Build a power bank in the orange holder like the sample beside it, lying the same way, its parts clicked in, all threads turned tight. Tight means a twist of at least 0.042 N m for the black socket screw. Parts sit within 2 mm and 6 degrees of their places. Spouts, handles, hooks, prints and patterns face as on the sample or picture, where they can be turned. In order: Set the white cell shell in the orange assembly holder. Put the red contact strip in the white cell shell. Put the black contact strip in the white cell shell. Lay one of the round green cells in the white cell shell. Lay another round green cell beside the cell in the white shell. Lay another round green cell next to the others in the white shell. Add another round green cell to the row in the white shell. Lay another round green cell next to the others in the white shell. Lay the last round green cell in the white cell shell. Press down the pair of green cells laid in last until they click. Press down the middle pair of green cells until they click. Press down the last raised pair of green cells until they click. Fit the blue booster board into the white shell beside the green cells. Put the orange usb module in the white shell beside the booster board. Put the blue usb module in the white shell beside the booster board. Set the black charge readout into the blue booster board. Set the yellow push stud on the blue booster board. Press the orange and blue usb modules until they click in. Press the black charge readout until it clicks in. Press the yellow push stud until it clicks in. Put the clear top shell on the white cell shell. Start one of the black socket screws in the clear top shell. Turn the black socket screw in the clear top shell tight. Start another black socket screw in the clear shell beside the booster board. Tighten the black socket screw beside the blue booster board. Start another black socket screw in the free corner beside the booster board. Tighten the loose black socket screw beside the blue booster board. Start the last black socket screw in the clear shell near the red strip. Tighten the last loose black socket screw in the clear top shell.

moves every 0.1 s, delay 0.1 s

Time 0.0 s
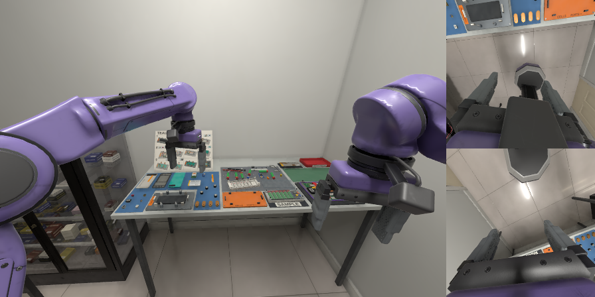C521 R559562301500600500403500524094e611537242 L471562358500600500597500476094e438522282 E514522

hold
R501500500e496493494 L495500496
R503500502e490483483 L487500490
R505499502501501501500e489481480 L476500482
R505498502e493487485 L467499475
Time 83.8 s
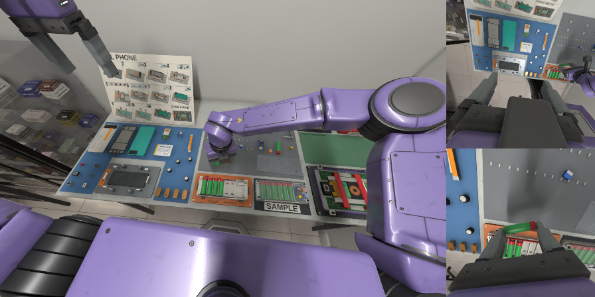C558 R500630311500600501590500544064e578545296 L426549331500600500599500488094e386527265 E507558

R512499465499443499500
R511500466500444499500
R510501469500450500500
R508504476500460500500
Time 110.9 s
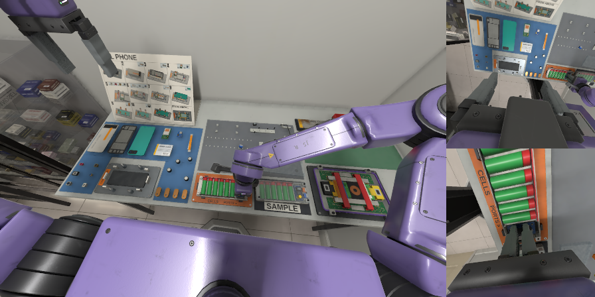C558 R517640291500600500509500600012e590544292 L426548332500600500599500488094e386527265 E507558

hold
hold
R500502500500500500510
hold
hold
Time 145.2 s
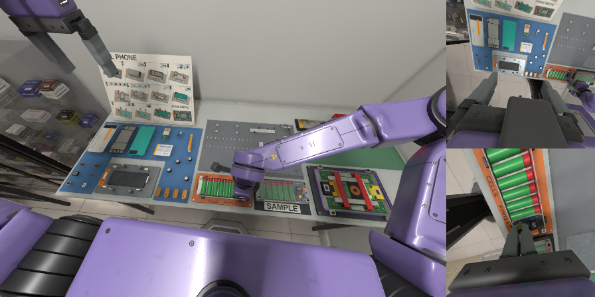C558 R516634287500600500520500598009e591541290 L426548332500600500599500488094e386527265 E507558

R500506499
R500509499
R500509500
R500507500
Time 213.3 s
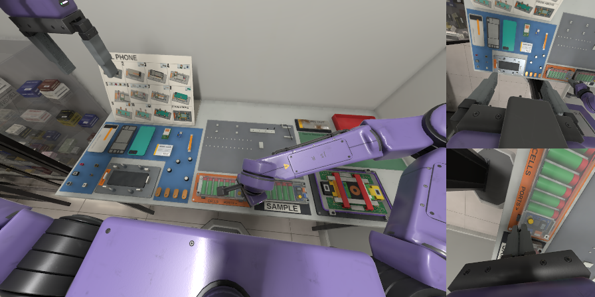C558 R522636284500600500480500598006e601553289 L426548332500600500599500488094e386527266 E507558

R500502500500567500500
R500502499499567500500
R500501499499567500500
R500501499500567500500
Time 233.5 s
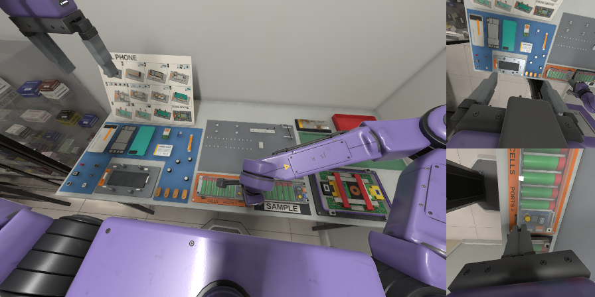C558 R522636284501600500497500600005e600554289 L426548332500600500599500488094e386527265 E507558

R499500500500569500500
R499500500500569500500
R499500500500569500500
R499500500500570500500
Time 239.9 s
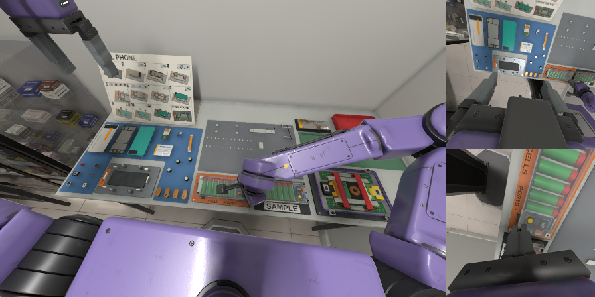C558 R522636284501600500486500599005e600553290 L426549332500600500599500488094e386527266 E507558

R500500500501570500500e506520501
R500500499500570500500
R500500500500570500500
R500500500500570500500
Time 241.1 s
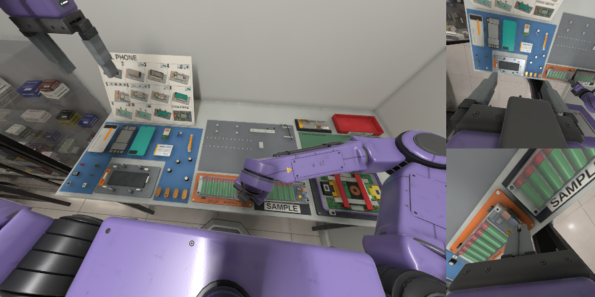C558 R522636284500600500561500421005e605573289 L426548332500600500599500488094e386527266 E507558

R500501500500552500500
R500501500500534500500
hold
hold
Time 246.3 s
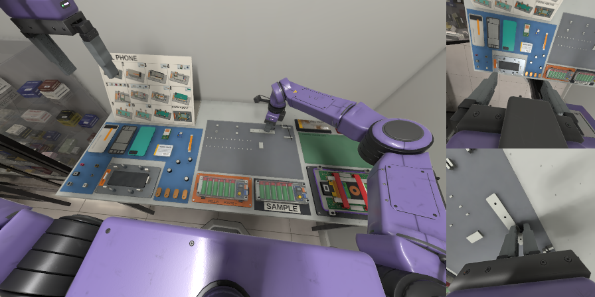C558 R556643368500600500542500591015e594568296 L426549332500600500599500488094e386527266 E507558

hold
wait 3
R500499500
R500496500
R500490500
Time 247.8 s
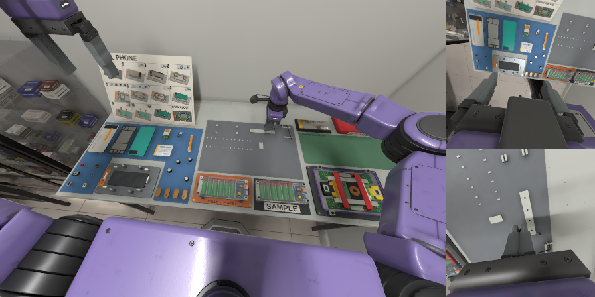C558 R549631355500600501499499600005e601559291 L426549332500600500599500488094e386527266 E507558

R472500445499446500500e514495489
R471500445499446500500
R471500445499446500500
R471500445499446500500
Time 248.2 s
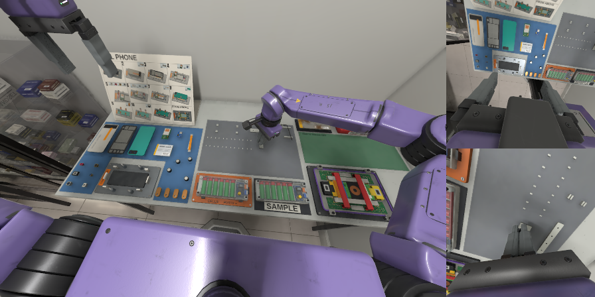C558 R539631335500600501437500578005e605556287 L426548332500600500599500488094e386527265 E507558

R471500444499446500500
R471500444499446500500
R472500446499447500500
R474501450499451500500
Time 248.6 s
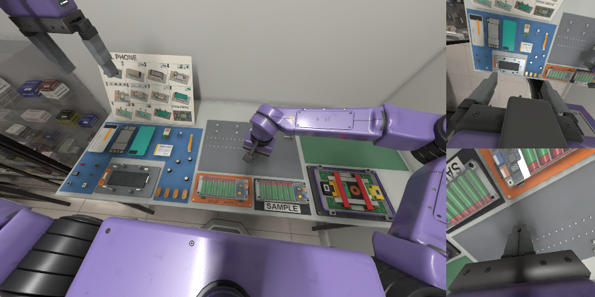C558 R528631315500600500402500522005e604552287 L426548332500600500599500488094e386527266 E507558

R479503460499461500500
R485506471499472500500
R492507484500484501500
R497506493
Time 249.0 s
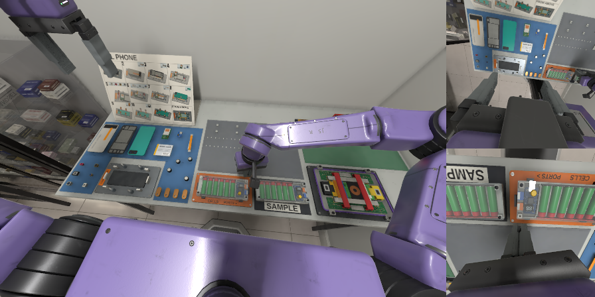C558 R522632303500600500402500482005e601551289 L426548332500600500599500488094e386527266 E507558

R500504498
hold
hold
hold
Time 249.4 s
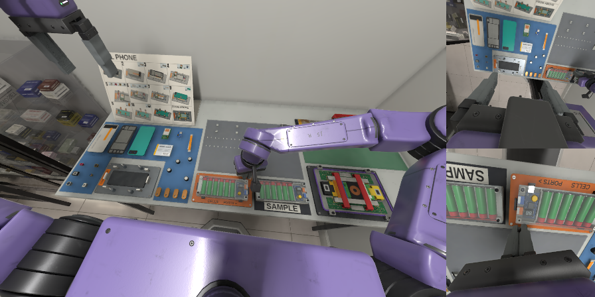C558 R522633303500600500402500480005e601551289 L426548332500600500599500488094e386527265 E507558

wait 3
R500500499
R501500496
R502500492
R503500490
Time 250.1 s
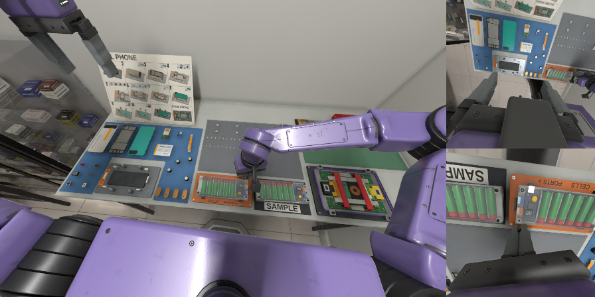C558 R522633302500600500402500480005e601551288 L426548332500600500599500488094e386527265 E507558

R502501491
R502501494
R501502496
R500503498
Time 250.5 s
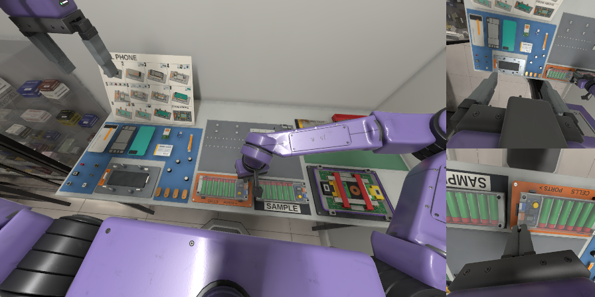C558 R523634299500600500402500480005e602551288 L426548332500600500599500488094e386527266 E507558

R500505499
R500505500
R500505500
hold
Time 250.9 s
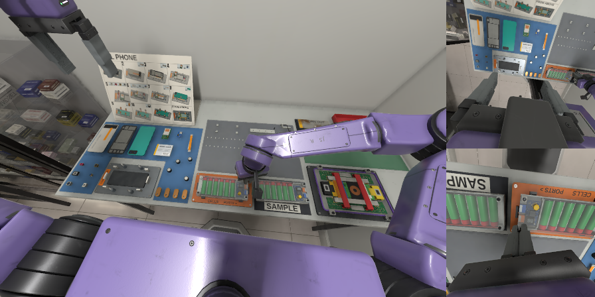C558 R523635299500600500402500480005e602552288 L426548332500600500599500488094e386527266 E507558

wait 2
R500503500
R500502500
R501501500
hold
R501501501
hold
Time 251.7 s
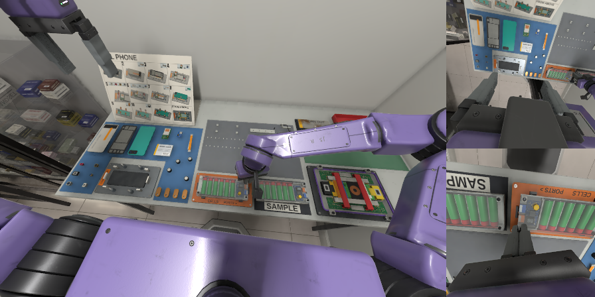C558 R523635299500600500402500480005e602552288 L426548332500600500599500488094e386527266 E507558

R500501501
R499501501
hold
R499501500
R499501499
R500501498
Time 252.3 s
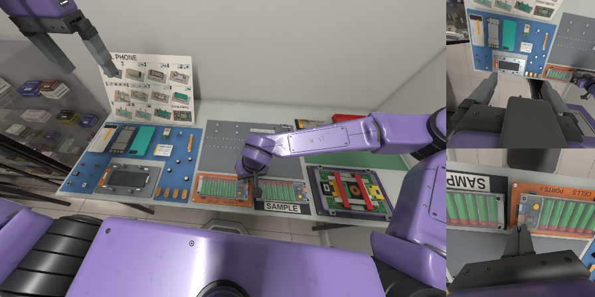C558 R523635299500600500402500480005e601552288 L426548332500600500599500488094e386527266 E507558

R501501498
hold
R502501500
hold
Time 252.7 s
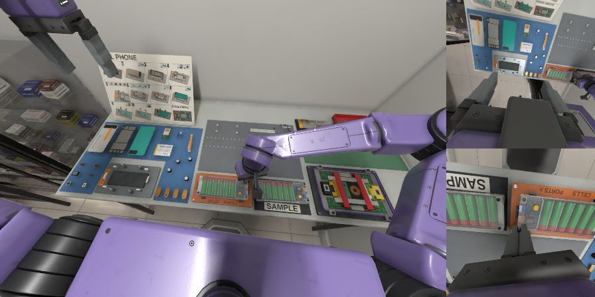C558 R523635299500600500402500480005e602552288 L426548332500600500599500488094e386527266 E507558

hold
R499500501
hold
hold
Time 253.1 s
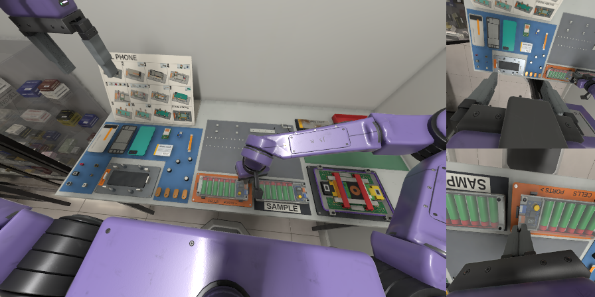C558 R523635299500600500402500480005e602552288 L426548332500600500599500488094e386527266 E507558

R500500500
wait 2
R500501500
hold
R500502500
R500502500
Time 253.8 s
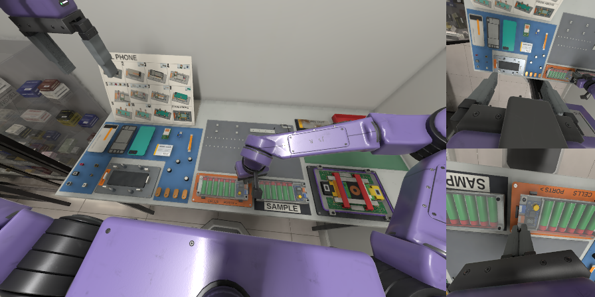C558 R523635299500600500402500480005e602552288 L426548332500600500599500488094e386527266 E507558

hold
R500501500
hold
hold
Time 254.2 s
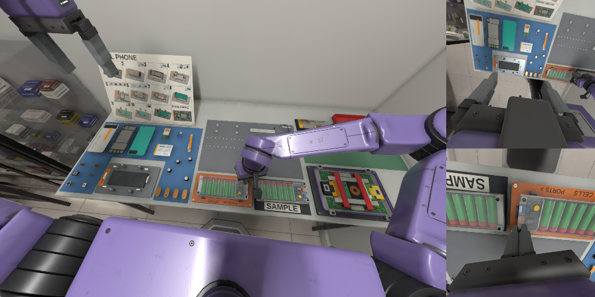C558 R523636299500600500402500480005e601552288 L426548332500600500599500488094e386527266 E507558

hold
R500501500500514500500e501506501
R500502501500529500500
R500502501500547500500
R500502501500557500500
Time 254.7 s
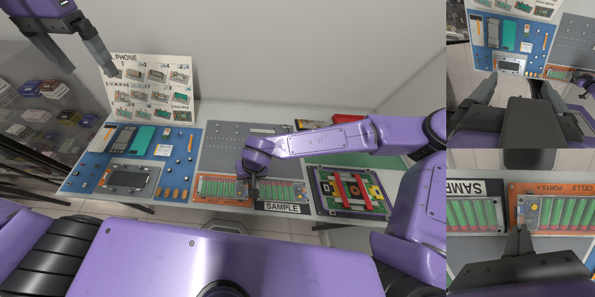C558 R523636299500600500400500502005e602555289 L426549332500600500599500488094e386527266 E507558

R500502501500564500500
R500502501500566500500e504516501
R500502500500567500500
R501502500500567500500
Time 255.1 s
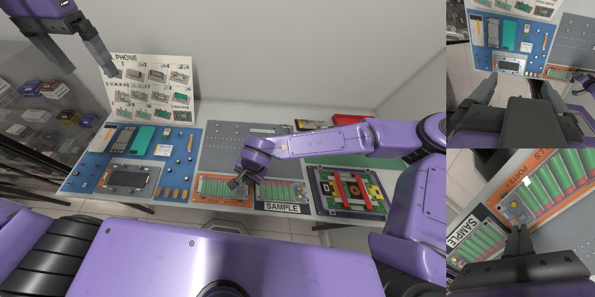C558 R523636299500600500431500572005e603559289 L426549332500600500599500488094e386527266 E507558

R501502500500567500500
R501502500500566500500
R501502500500566500500
R501502500500567500500e504520499
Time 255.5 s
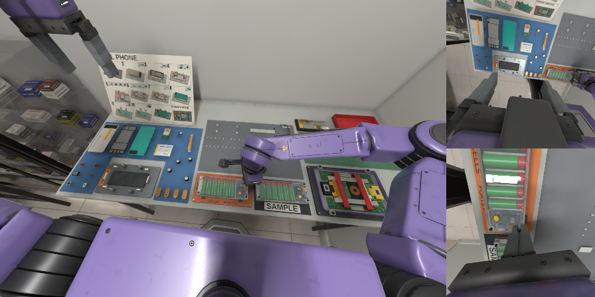C558 R523636299500600500506500600005e605564289 L426549332500600500599500488094e386527266 E507558

R501502500500567500500
R500502500500567500500
R500502500500566500500
R500502499500566500500
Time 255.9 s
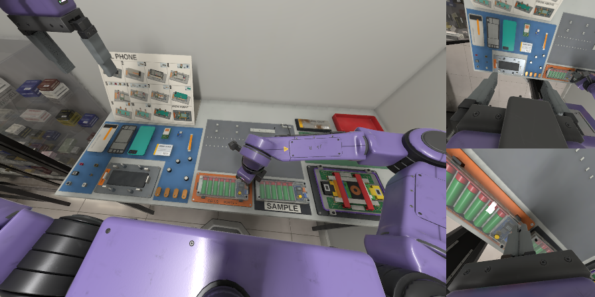C558 R523636299500600500578500563005e605570289 L426548332500600500599500488094e387527266 E507558

R500502499500567500500
R500502499500567500500e503523497
R500501499500567500500
R500501499500566500500
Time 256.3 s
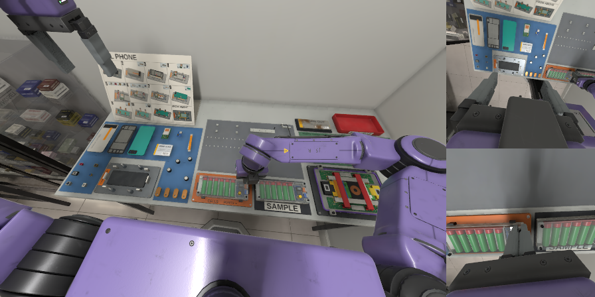C558 R523636299500600500599500485005e606577288 L426548332500600500599500488094e386527265 E507558

R500501500500566500500
R499501500500566500500
R499501500500567500500
R499501500500565501500
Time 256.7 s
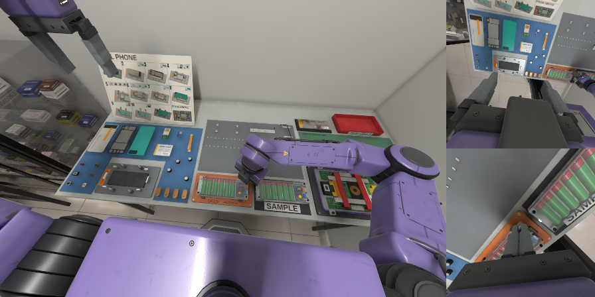C558 R523636299500600500556500417005e606584287 L426548332500600500599500488094e386527266 E507558

R500501500500559501500
R500501500500550500500
R500501500500532500500
R500501500500515500500
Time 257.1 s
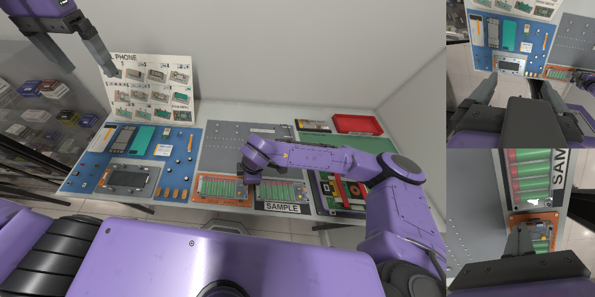C558 R523636299500600500494500400005e606589286 L426548332500600500599500488094e386527266 E507558

hold
hold
hold
R500500500500485500510
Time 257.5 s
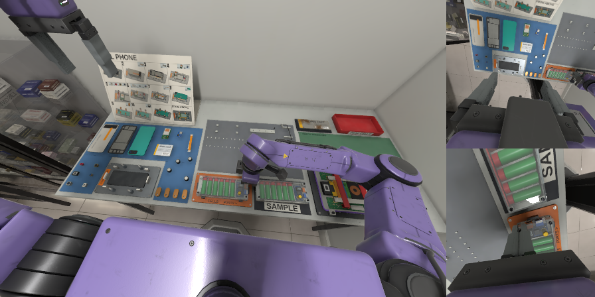C558 R523636299500600500481500402005e605590286 L426548332500600500599500488094e386527266 E507558

R500499500500469500507
R500498500500450500500
R500498500500439500500e502483503
R500499500500433500500
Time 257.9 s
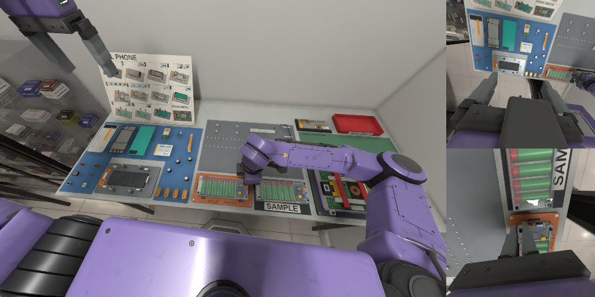C558 R523636299500600500522500403012e606585286 L426548332500600500599500488094e386527265 E507558

R500500500500431500500
R500500500500430500500
R500500500500430500500
R500500500500430500500
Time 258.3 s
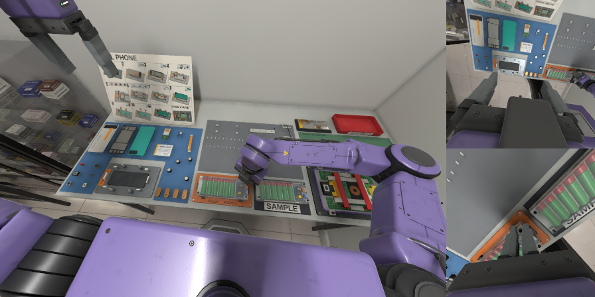C558 R523636299500600500589500454012e606578288 L426549332500600500599500488094e386527265 E507558

R500500499500431500500
R500500500500431500500e499483502
R500499500500431500500
R500499500500430500500
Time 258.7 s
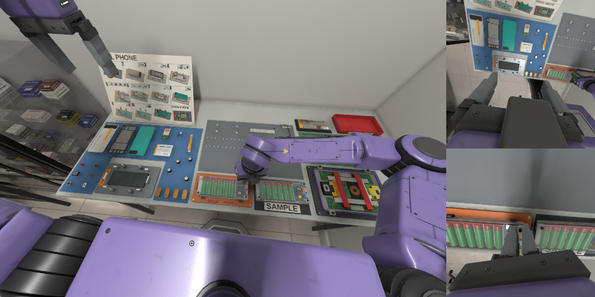C558 R523636299500600500592500538012e606571289 L426548332500600500599500488094e386527266 E507558

R500499500499430500500
R500500500499430500500
R500500500500431500500e499486500
R500500500500431500500
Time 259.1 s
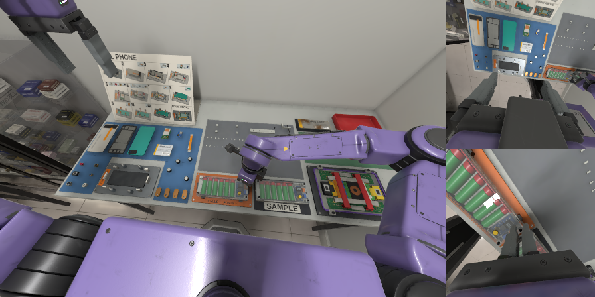C558 R523636299500600500530500596012e605564289 L426548332500600500599500488094e386527265 E507558

R500500500500431500500
R500500500500430500500
R500500500500430500500
R500500500500430500500e498487499
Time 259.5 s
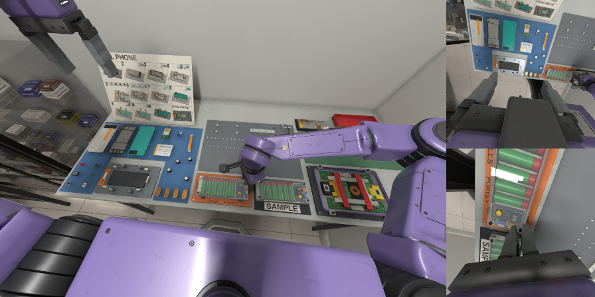C558 R523636299500600500446500584012e603558289 L426548332500600500599500488094e386527266 E507558

R500500499500431500500
R500499500499431500500
R501500500500430500500
R500500500500430500500
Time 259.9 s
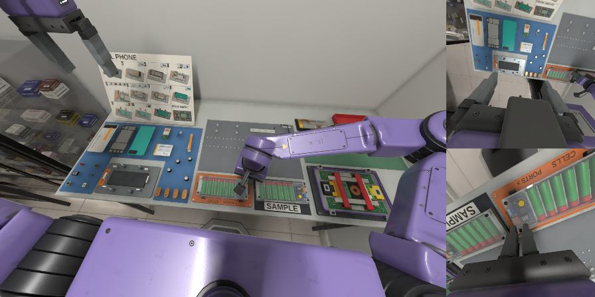C558 R523636299500600500401500513012e602553289 L426548332500600500599500488094e386527265 E507558

R500500499500432500500e495491500
R500499500500438499500
R500500500500447500500
R500500500500466500500
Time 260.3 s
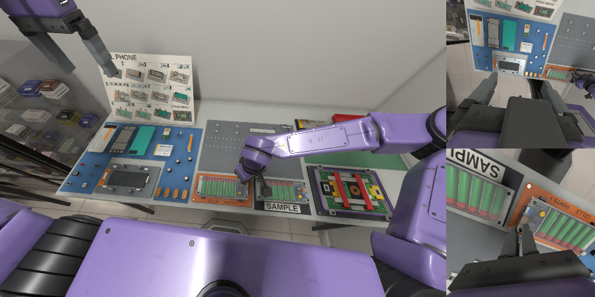C558 R523636299500600500423500436012e600550288 L426548332500600500599500488094e386527266 E507558

hold
hold
hold
R501500500500515500488
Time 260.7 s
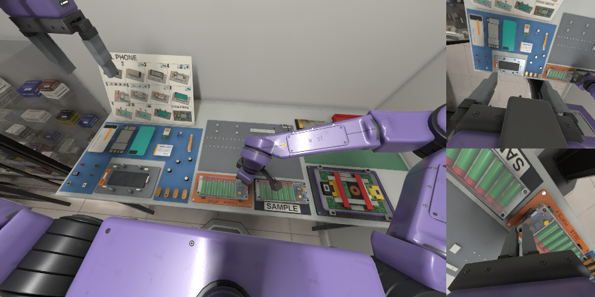C558 R523636299500600500439500421012e600549288 L426549332500600500599500488094e386527266 E507558

R501500500500531500500
R500500500500549500500
R500500500500560500500
R500500500500567500500e505513501
